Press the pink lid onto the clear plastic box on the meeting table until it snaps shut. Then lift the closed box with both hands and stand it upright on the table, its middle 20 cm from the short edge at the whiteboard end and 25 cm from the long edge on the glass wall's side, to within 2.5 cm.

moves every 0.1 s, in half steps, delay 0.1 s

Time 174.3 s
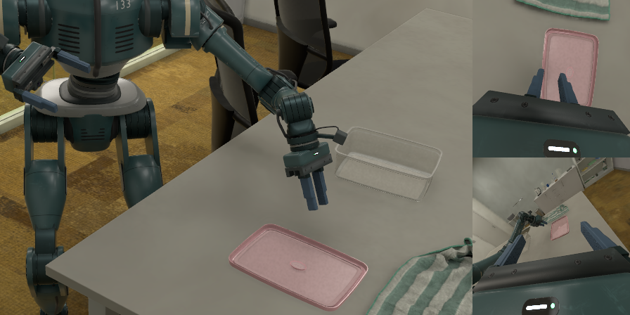C529 R429659588591516462459540418110e340712629 L563716580532589469439495421030e541691668

L503526499512484502500e499486479
L504516499506490500500e502488488
L502510501504494501500e502492494
Le501498498
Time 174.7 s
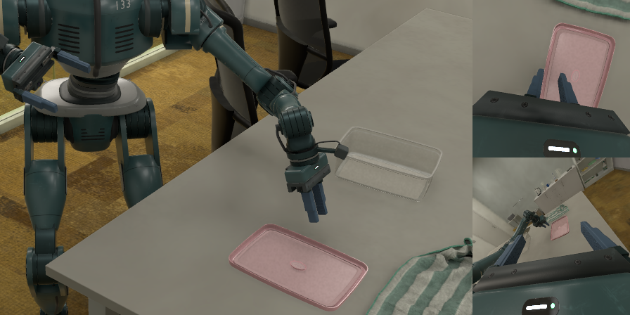C529 R429659588591516462459540418110e340712629 L564720580534592478446500416030e541688665

hold
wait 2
L503508499
L506520500
L511538499
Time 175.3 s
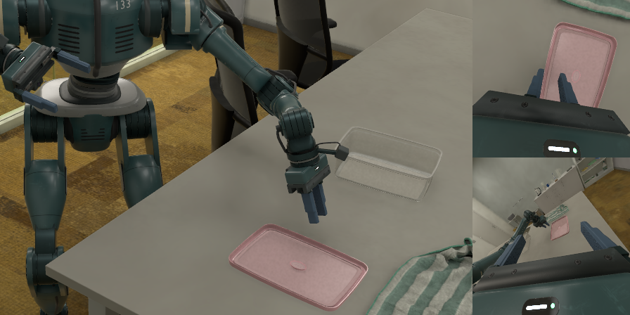C529 R429659588591516462459540418110e340712629 L564722580533592479446500416030e541689665

L515554499
L515564499
L511564499
L506550500
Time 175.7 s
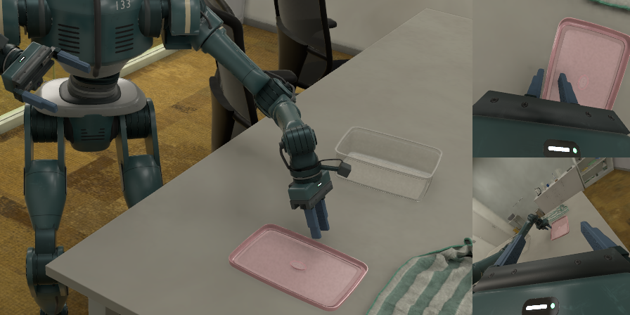C529 R429659588591516462459540418110e340712629 L567734579533592479446500416030e539692666

L502534501
L500522500
L497524501
hold
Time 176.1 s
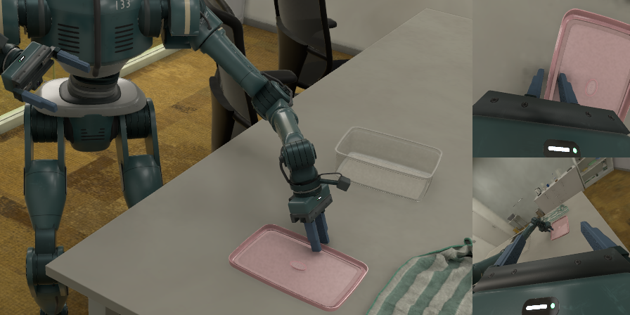C529 R429659589591516462459540418110e340712629 L568738579534591477446499416029e538693666

L499524502
hold
hold
L499512502504500501486
L499504502504500501471
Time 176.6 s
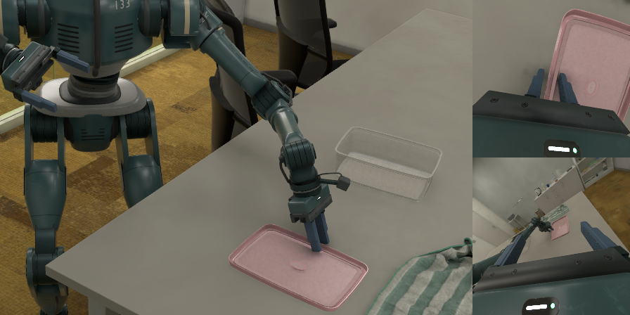C529 R429659589591516462459540418110e340712629 L567739579534591477446499416026e538693666

L499502502
hold
L501504504
hold
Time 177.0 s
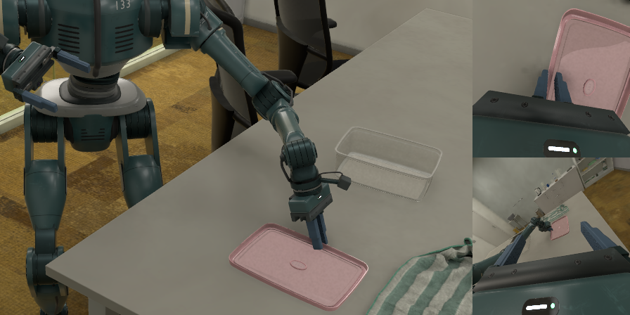C529 R429659588591516462459540418110e340712628 L567738579533592476446497416012e539693667

hold
hold
hold
hold
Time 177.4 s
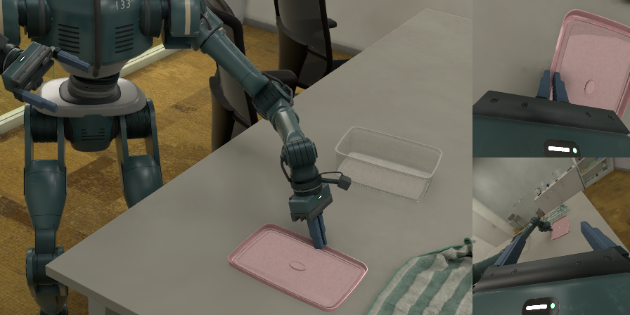C529 R429659588591516462459540418110e340712628 L567738579533592476446497416006e539693667

hold
hold
hold
R501500498500500500497 L499502502
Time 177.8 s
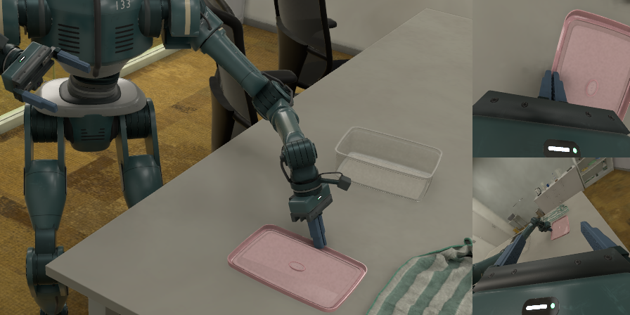C529 R429659588591516462459540418110e340712629 L567738579533592477446498416002e539693667

R505502497503500499500 L497492501
R510506495506500496492 L496480501
R517512487511500493500 L489460501
R525516483516500489488 L481442500
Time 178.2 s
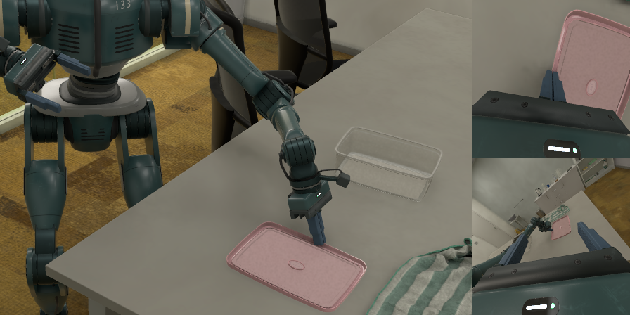C529 R431661587592515463460545420099e342713629 L566734579533592478446499416001e539692666

R533522477520502483500 L469424498
R539526471523502482484 L454416498500496500500
R540528469527500481500 L440420497497492501500e511468485
R538528466528500480484 L427430497495490503500e518454485
